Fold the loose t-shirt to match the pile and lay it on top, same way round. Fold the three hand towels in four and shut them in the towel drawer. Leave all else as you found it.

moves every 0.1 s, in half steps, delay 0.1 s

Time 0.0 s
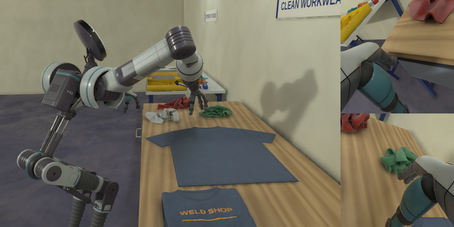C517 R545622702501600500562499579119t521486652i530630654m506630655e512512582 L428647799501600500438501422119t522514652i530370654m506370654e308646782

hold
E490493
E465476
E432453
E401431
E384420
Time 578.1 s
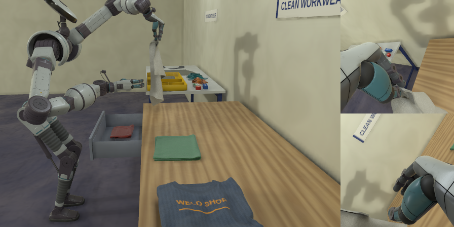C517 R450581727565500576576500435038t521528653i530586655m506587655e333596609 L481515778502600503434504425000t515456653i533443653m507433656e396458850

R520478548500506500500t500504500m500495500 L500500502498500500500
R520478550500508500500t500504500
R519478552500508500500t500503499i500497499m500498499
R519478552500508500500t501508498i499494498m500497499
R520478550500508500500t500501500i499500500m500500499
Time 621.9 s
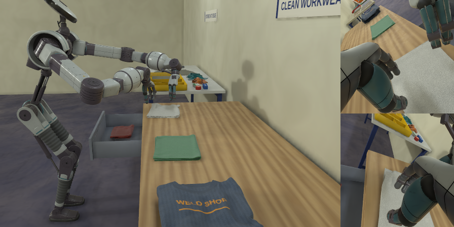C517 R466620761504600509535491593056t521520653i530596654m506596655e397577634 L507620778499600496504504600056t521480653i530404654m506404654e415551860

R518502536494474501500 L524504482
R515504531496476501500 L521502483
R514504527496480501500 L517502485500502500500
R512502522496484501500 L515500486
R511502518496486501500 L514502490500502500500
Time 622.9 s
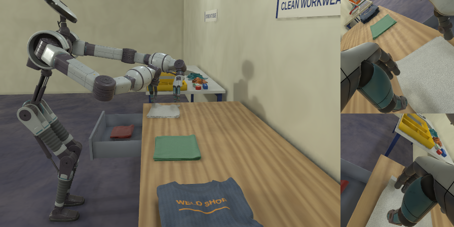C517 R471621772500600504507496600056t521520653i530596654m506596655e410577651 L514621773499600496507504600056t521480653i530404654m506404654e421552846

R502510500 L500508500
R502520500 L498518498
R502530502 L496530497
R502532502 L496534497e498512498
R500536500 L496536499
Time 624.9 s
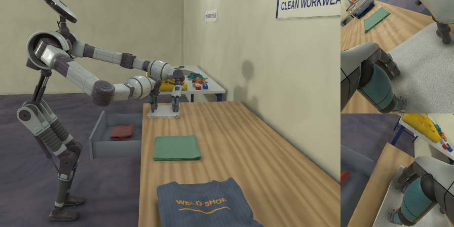C517 R472640772500600503507497600052t521522653i530594655m506593655e407585654 L512639772500600497507503600052t521479653i530406654m506407654e419562842

Rt500504500i500495500m500495500 Lt501496500i500504500m500505500
Rt500504500i500495500m500495500 Li500504500m500505500
Rt500504500i500494500m500495500 Lt501496500i500504500m500505500
Rt500505500i500495500m500495500 Lt500495500i500504500m500505500
Ri500494500m500495500 Li500504500m500505500
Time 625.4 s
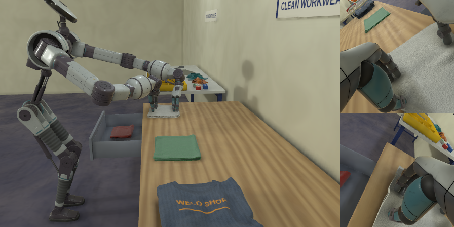C517 R472640772500600503507497600041t521525653i530586655m506587655e407585654 L512639772500600497507503600044t521478653i530412654m506414654e419562842

Rt500505500i500494500m500494500 Lt500495500i500504500m500505500
Rt500505500i500494500m500494500 Lt501495500i500504500m500505500
Rt501506500i500494500m500494500 Lt501494500i500504500m500505500
Rt501506500i500494500m500494500 Li500504500m500505500
Rt500506500i500494500m500494500 Lt500494500i500504500m500505500
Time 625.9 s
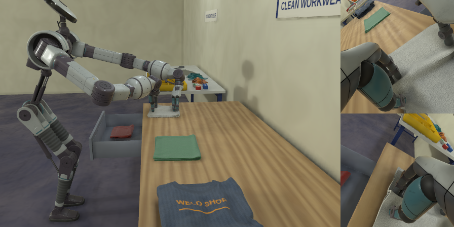C517 R472640772500600504507496600028t521530654i530578655m506579655e407585654 L512639772500600497507503600034t521474653i530418654m506421655e419562842

Rt500507500i500493500m500494500 Lt500494500i500504500m500505500
Rt500507499i500493499m500494499 Lt500493500i500504500m500505500
Rt500508499i500492499m500493499 Lt500493500i500504501m500506500
Rt500507499i500493499m500494499 Lt500492499i500504500m500506499
Ri500494500m500495500 Lt500497500i500506500m500506500
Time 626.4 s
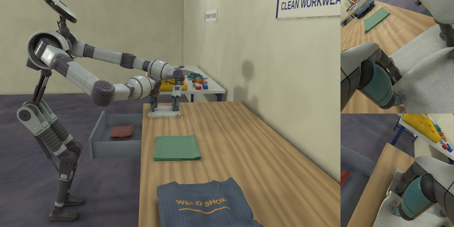C517 R472640772500600504507496600013t521537653i530569655m506570655e407585654 L512639772500600497507503600023t521469654i530424655m506429655e419562842

Rt500501500i500493500m500494500 Li500507500m500506500
Ri500492499m500494500 Li500506500m500505500
Rm500493499 Li500507499m500506499
Rt501509498i500493498m500496498 Li500508499m500506499
Rt502521495i499489496m501494497
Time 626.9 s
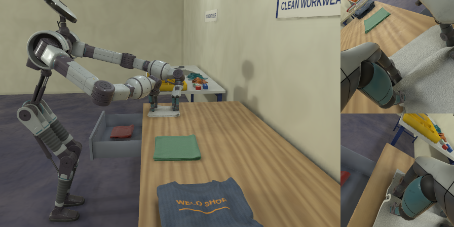C517 R472640773500600504507496600008t521535654i530563655m505565656e407585654 L512639771500600497507503600015t521469654i530432655m506436655e419562842

Rt503530491i499483493m501491495 Li500506499
Rt504532490i498482492 Lt501488498i499505498m500504498
R500500498m501490495 L502502502t502478495i499510496m501507497
R500492500t503531489 L502492502t503469491i499516493m501510495
R500482500i493488494 L502482500t503470490i499517492m501511494e503484509
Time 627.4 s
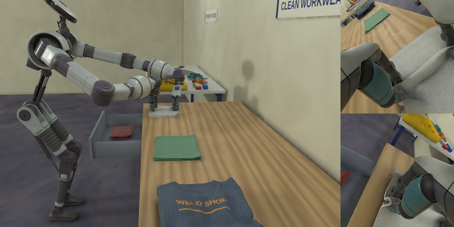C517 R472639772500600504507496600001t521539654i536557653m506563654e407585654 L512639772500600497507503600007t521465654i530437654m506438656e419562842

R500472500 L502472500t503471491i498517493
R500468498 L502466500
R498468500 L500468502t503471491
R500472500 L502472502t504470490i503518492
R500476500 L502474500
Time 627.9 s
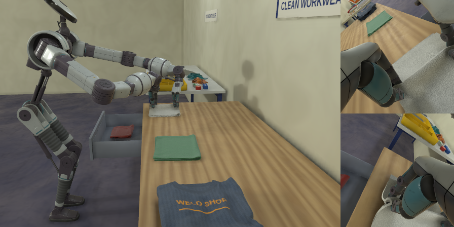C517 R472632772500600504507496600000t520540654i536557653m506563654e408582653 L512632771499600496507504600005t520463653i525438654m506438655e420558845

R500486500e505488497 L502484500i503518493
hold
hold
R498502500
Lt502469490
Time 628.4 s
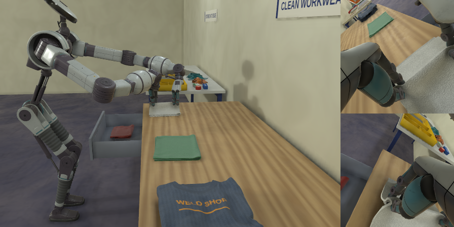C517 R472629772500600504507496600000t520540654i536557653m506563654e409580653 L512629772499600496507504600004t522464654i532441654m506438655e420556846

L500498500
R498492500 L500490500
R498480500 L498480500
R498466500 L498468500
R496458499 L496458499e501474514
R494452499 L496452499e501470516
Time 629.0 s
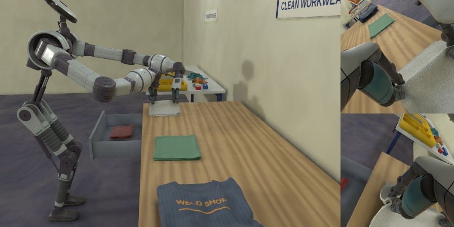C517 R472625772500600504507496600000t520540654i536557653m506563654e409579652 L512624771499600496507504600004t522464654i532441654m506438655e420554848

R494450499 L496450501e499472516
R494452501 L496454501e500476514
R496452501 L496452499
R494452501 L496454499
R496452499 L496452501
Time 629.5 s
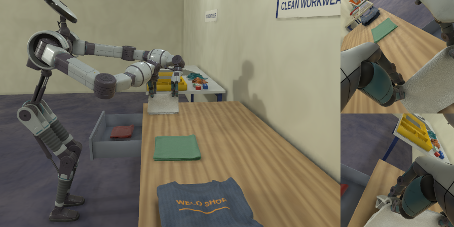C517 R470612772500600504507496600000t520540653i536557653m506563654e411574651 L510612771499600497507503600004t522464654i532441654m506438655e420547852

R496458499 L498456502
R496466501 L498468502
R498480502e504484499 L498482500
hold
R500500498
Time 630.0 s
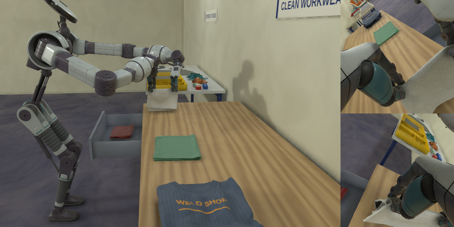C517 R470603772500600504507496600000t520540653i536557653m506563654e413570650 L509603772500600496507504600004t522464654i532441654m506438655e419543854

hold
hold
hold
hold
hold
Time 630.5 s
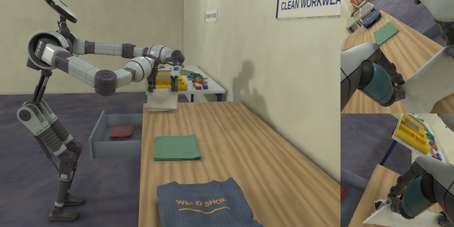C517 R470603772500600504507496600000t520540653i536557653m506563654e413569650 L509604772499600496507504600004t522464654i532441654m506438655e419543854

hold
hold
hold
hold
hold
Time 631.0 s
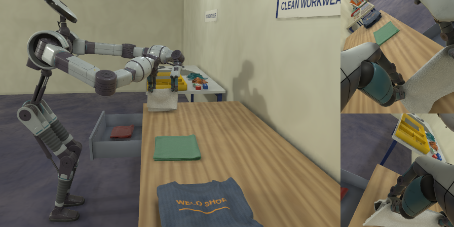C517 R470603772500600504507496600000t520540653i536557653m506563654e413569650 L509604772499600496507504600004t522464654i532441654m506438655e419543854

hold
hold
hold
hold
hold
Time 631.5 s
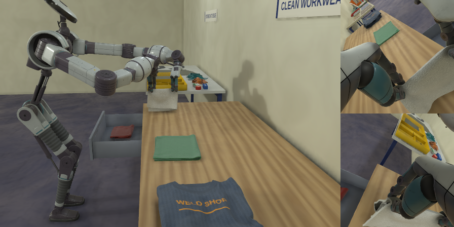C517 R470603772500600504507496600000t520540653i536557653m506563654e413569650 L509604772499600496507504600004t522464654i532441654m506438655e419543854

hold
hold
hold
hold
hold
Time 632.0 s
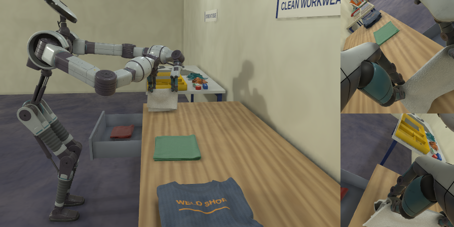C517 R470603772500600504507496600000t520540653i536557653m506563654e413569650 L509604772499600496507504600004t522464654i532441654m506438655e419543854

hold
hold
hold
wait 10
R489500494 L491498492
R478500486500498500500 L480498486
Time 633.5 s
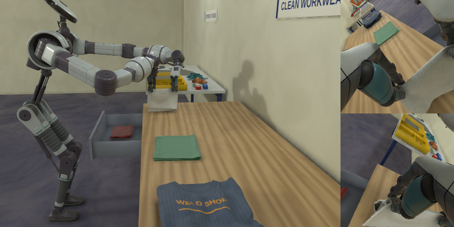C517 R469603772500600504507496600000t520540653i536557653m506563654e413569650 L509604771499600496507504600004t522464654i532441654m506438655e419543854

R468500474500496500500 L469500478500498498500e492492525
R459498468500496500500 L460500475500496498500
R453500465500496500500 L455498470500494500500
R452500463500494502500 L453498469500494500500
R452500463500494502500 L453500469498494500500
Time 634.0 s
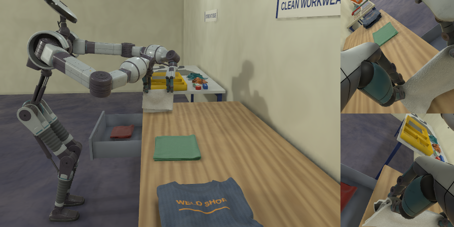C517 R460603765501600504504496600000t520540653i536557653m506563654e408569642 L500604765500600497503503600004t522464654i532441654m506438655e417542860

R452500463500494502500 L453500469498496500500e490492525
R452500463500494502500 L453500469500496502500e493488519
R452498463500494502500 L453498467500494500500e493488517
R452500463 L451500467500494500500e493494515
R454500463500496500500 L453498469498494500500e493492515
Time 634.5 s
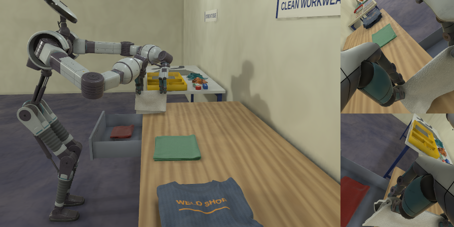C517 R448603756500600504498496600000t520540653i536557653m506562654e399569632 L487604757500600497498503600004t522464654i532441654m506438655e415540865

R453502465500494502500 L455500470e496492511
R455500468500494502500 L458500472498496500500
R464500473500496502500e475486471 L466498476500496500500
R473500479 L475500483
R486500489500498502500 L485498491
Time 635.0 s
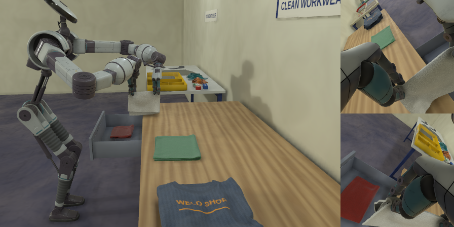C517 R437603748500600504495496600000t520540653i536557653m506562654e391567622 L477603750501600497494503600004t522464654i532441654m506438655e414537868

L494502497
hold
hold
hold
hold
